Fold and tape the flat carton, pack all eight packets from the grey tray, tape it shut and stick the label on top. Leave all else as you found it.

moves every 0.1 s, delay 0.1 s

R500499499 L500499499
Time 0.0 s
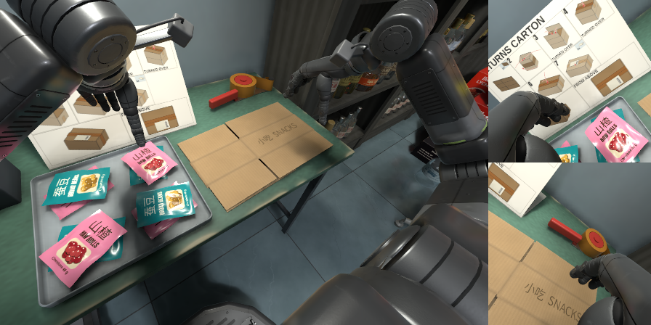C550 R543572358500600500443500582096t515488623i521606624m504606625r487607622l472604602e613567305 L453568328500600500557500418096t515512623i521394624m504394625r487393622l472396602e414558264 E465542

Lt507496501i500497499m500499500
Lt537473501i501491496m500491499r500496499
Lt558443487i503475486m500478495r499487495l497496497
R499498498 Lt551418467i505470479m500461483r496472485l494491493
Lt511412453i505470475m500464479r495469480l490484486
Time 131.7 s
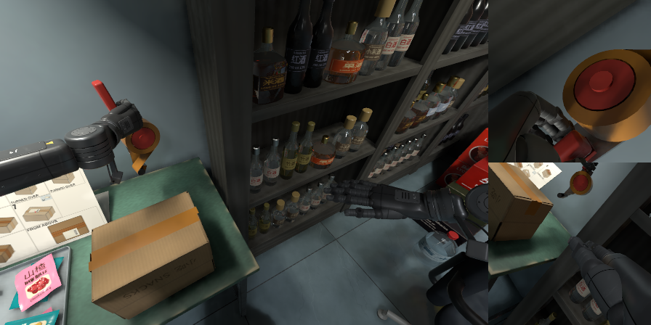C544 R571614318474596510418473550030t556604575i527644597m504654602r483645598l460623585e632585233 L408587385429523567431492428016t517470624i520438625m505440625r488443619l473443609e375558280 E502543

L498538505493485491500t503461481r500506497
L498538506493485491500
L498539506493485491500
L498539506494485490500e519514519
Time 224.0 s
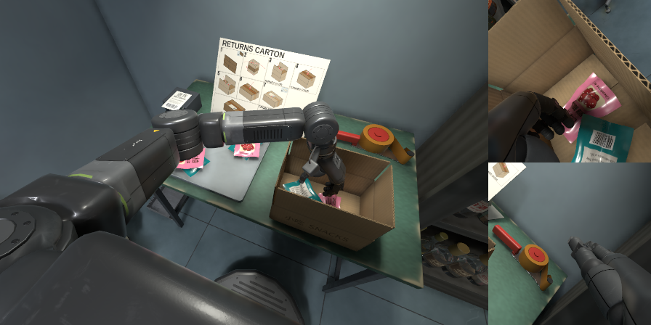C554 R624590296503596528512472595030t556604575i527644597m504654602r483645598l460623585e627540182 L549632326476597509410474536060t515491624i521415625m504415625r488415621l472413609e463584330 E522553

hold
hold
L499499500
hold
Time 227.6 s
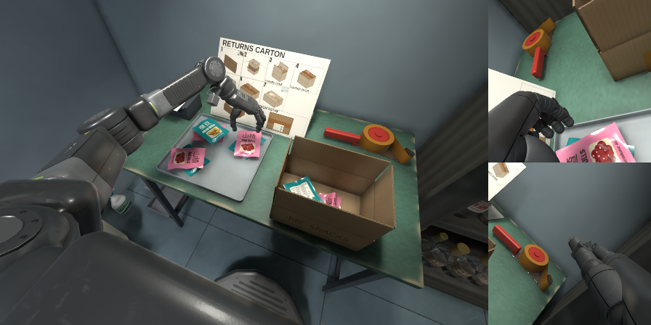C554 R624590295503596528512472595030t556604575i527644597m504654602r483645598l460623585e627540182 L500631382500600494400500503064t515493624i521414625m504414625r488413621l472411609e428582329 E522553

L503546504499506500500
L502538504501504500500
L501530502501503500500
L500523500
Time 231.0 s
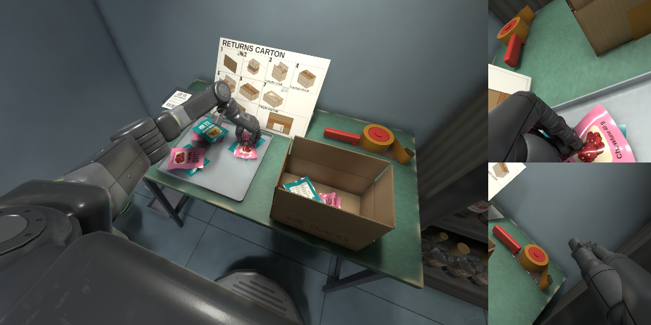C554 R624590295503596528512472595030t556604575i527644597m504654602r483645598l460623585e627540182 L502653383499600493401500511013t515474625i521448626m504445625r488446622l472410609e441589328 E522553

Lt500491499m500505500r500506499
Lt500496499m500505500
Lm500506500
Lt500492498i499504498m500501499
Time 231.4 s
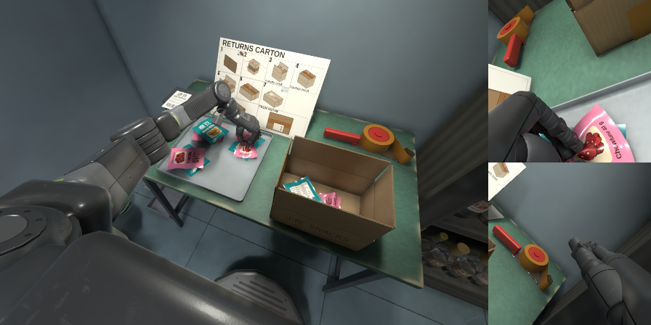C554 R624590295503596528512472595030t556604575i527644597m504654602r483645598l460623585e627540182 L502653383499600493401500511007t515472625i522451625m504450626r487451622l472410609e441589328 E522553

Lt500487497i499506498m500501498r500502500
Lt501483496i499508497m500501498
hold
hold
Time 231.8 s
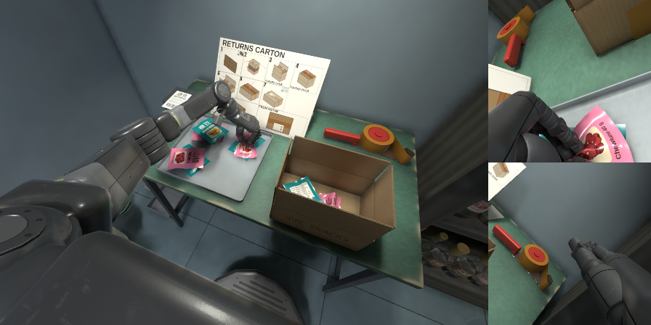C554 R624590295503596528512472595030t556604575i527644597m504654602r483645598l460623585e627540182 L502653383499600493401500511002t515468624i522452625m504450625r487452622l472410609e441589328 E522553

Li498507497m501502499
hold
hold
hold
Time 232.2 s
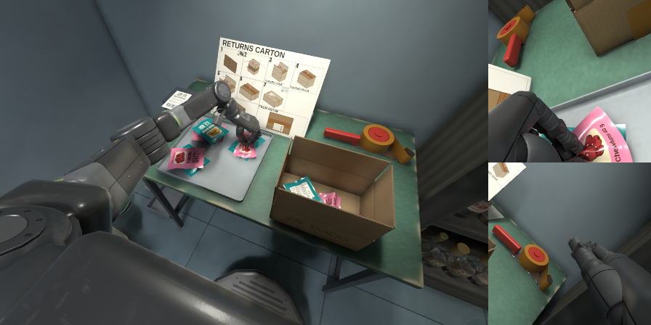C554 R624590295503596528512472595030t556604575i527644597m504654602r483645598l460623585e627540182 L502653383499600493401500511002t514468625i521453625m504451625r487452622l472410609e441589328 E522553

L499492500e495495502
L499485500e492492503
L499479500m500503499
L499477499
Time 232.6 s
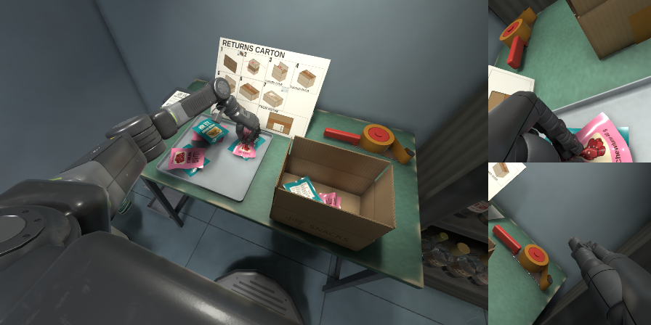C554 R624590295503596528512472595030t556604575i527644597m504654602r483645598l460623585e627540181 L502648383499600493401500511002t513469625i521453624m504450625r487452622l472410609e439587329 E522553

L499474500
L500475500
L499483499t503486496
hold
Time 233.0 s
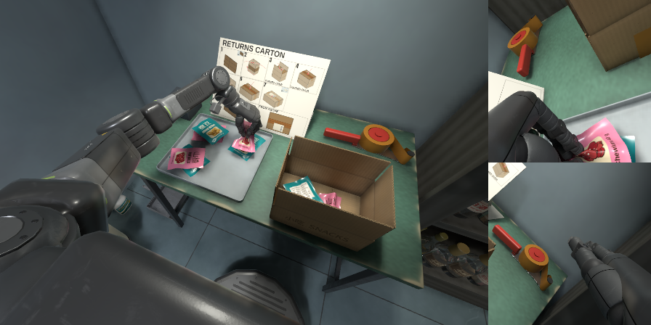C554 R624590295503596528512472595030t556604575i527644597m504654602r483645598l460623585e627540182 L502640384499600493401500511002t513469625i521454624m504450625r487452622l472410609e436584330 E522553

hold
hold
hold
hold
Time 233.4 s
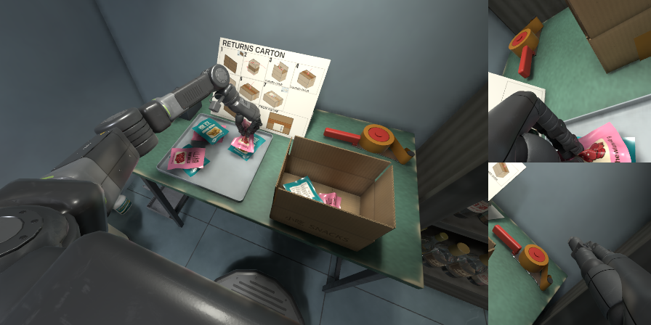C554 R624590295503596528512472595030t556604575i527644597m504654602r483645598l460623585e627540181 L502639383499600493401500511001t514468625i521454624m504450625r487452622l472410609e435584330 E522553

hold
hold
hold
hold
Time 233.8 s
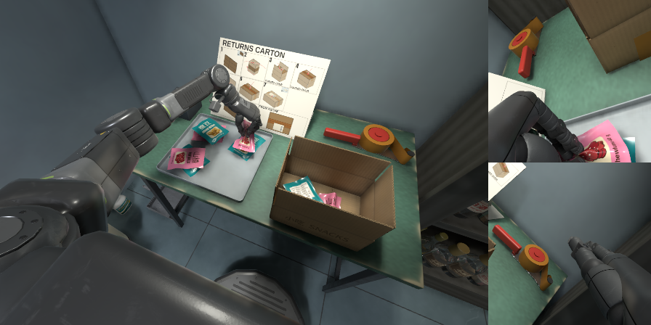C554 R624590295503596528512472595030t556604575i527644597m504654602r483645598l460623585e627540181 L502639383499600493401500511002t515469625i521453624m504451625r487453622l472410609e435584330 E522553

hold
L500495499
L506477494501502501500t502481494i499509496m500504498
L511456489502504503500t502480494
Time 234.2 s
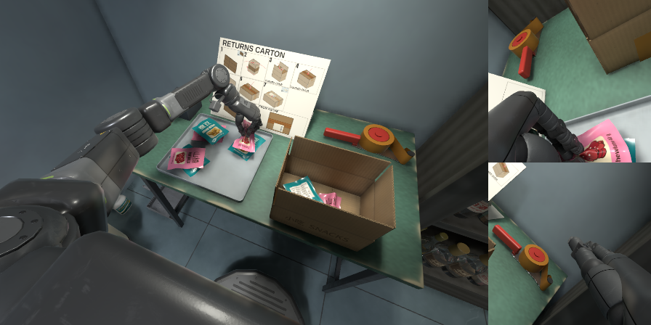C554 R624590295503596528512472595030t556604575i527644597m504654602r483645598l460623585e627540181 L502638383499600493401500511002t515469625i521453624m504451625r487453622l472410609e435584330 E522553

L515445485502505504500
L514444484502505504500e499476509
L515444484502506504500e503474509
L515445485502506504500t503481494
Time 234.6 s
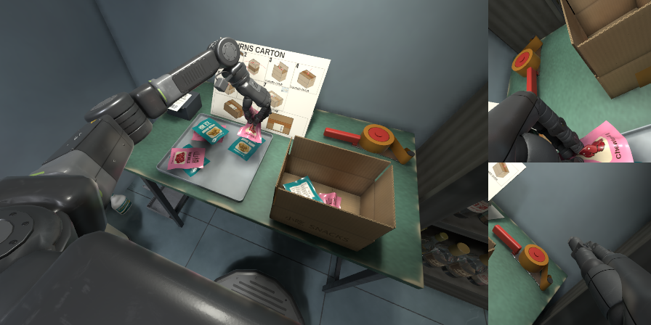C554 R624590295503596528512472595030t556604575i527644597m504654602r483645598l460623585e627540182 L508617377493600497402494518002t514468625i521452625m504450626r487453622l472410609e434577333 E522553

L517448483502505503500
L519454480502505503500
L524465475502504503500
L530476470501504503500
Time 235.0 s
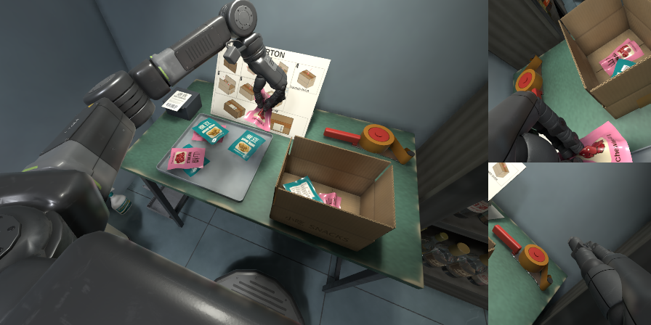C554 R624590295503596528512472595030t556604575i527644597m504654602r483645598l460623585e627540181 L517595369488599501404488526002t512468625i521453625m504449626r487453622l472410609e439566336 E522553

L535488465501503502500
L539496461501503501500e523497502
L541500459501502501500
L541500459501502501500
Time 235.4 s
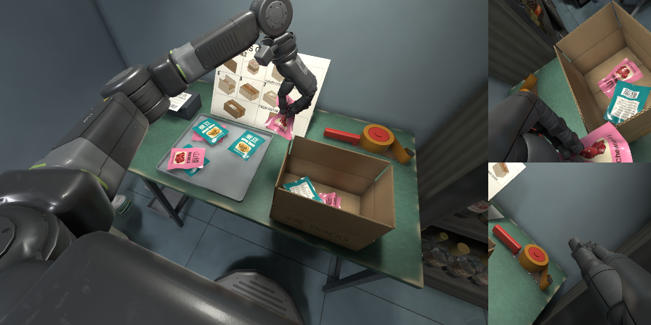C554 R624590295503596528512472595030t556604575i527644597m504654602r483645598l460623585e627540182 L530593356485599503406485529001t513467625i521453625m504449626r487453622l472410609e446565337 E522553

L541500459501502501500
L541501459501503502500
L542501458
L541501459501502501500
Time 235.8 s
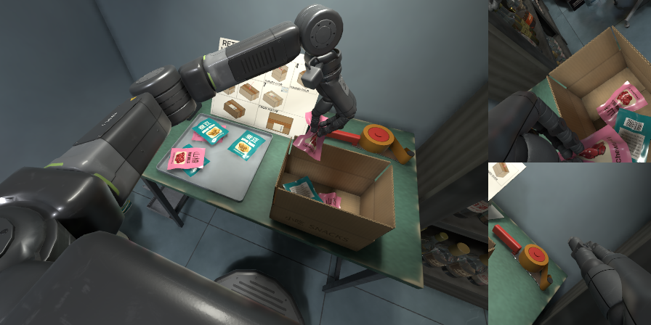C554 R624590295503596528512472595030t556604575i527644597m504654602r483645598l460623585e627540182 L550594337483598505407482532002t512468625i521453624m504449626r487453622l472410609e464564336 E522553

L539501460501502501500
L538503461501503501500e539495489
L532510468
L523518476501501500500
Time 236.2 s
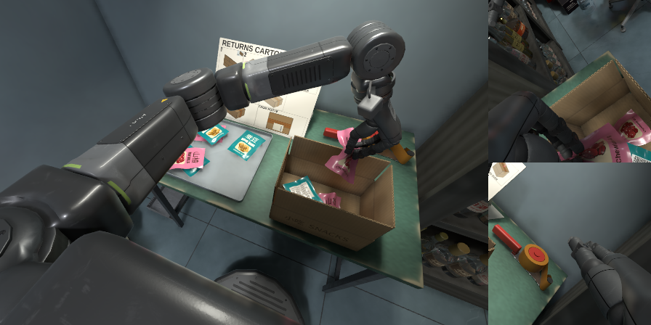C554 R624590296503596528513472595030t556604575i527644597m504654602r483645598l460623585e627540182 L566596322481598507409480535002t512468625i521453625m504449626r487453622l472410609e479563332 E522553

L513530485500501500500
L505538493
L501543498
L499545500
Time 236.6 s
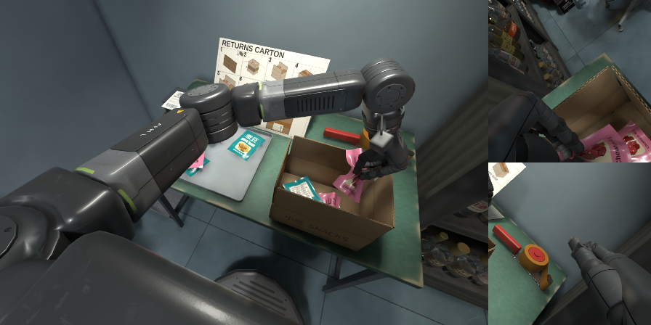C554 R623590296503596528512472595030t556604575i527644597m504654602r483645598l460623585e627540182 L569608318480598507409479536002t512468625i521453625m504449626r487453622l472410609e482569330 E522553

L499546500
L499547499e498521493
L499545499
L498546500
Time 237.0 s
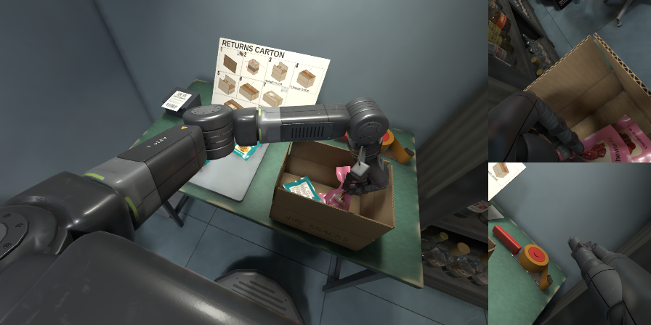C554 R623590296503596528512472595030t556604575i527644597m504654602r483645598l460623585e627540182 L570627318480598507409479536001t512468625i521453625m504449626r487453622l472410609e481578327 E522553

L498546500
L499542500t504482494
L499527499t504492497i500498500m500495500r500495501
Lt503512500i500476503m500480501r498471503
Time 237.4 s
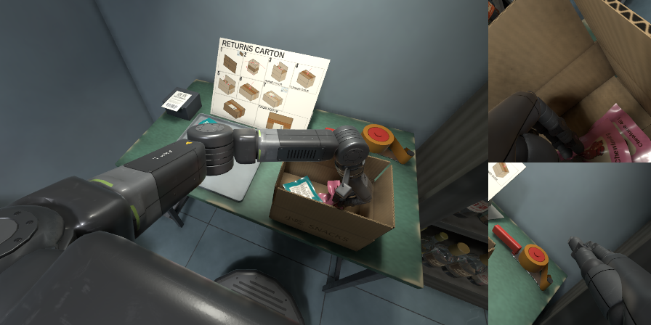C554 R624590296503596528512472595030t556604575i527644597m504654602r483645598l460623585e627540182 L570646318480598507409479536002t512467624i522452625m504449626r487453622l472410609e481587323 E522553

Lt503527500i500467501m500469500r499461501
L499498500t501529501i500466500m500469499r500468500
Li499478498r501483497
Lm500491499r501494497
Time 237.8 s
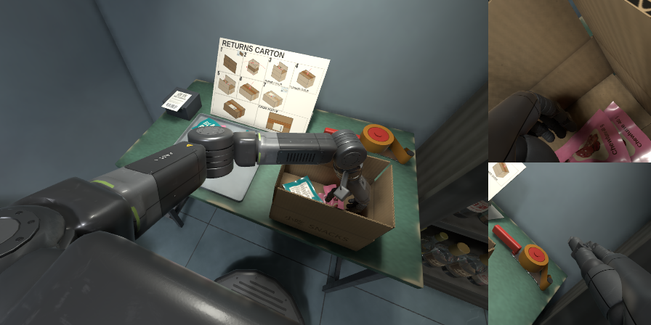C554 R623590296503596528512472595030t556604575i527644597m504654602r483645598l460623585e627540182 L570647318481598507409479536063t515492625i522415626m504415626r487414623l472410609e481588322 E522553

Lr501497498
hold
hold
L499497500
